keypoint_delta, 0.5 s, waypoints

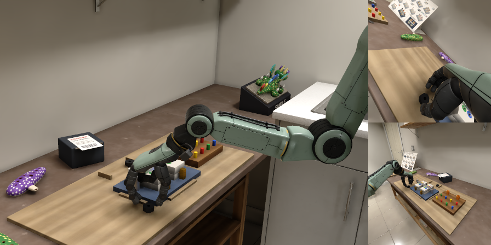R -68 625 1140, 0 100 0, -98 0 19, 42, tips 20 26 149, 30 87 150, 8 87 150, -14 48 80. Base. Camera 1477, 2 33 94, 100 -5 0

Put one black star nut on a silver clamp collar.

R500514499494500513506500490t500504500i500495500m500496500r501500500
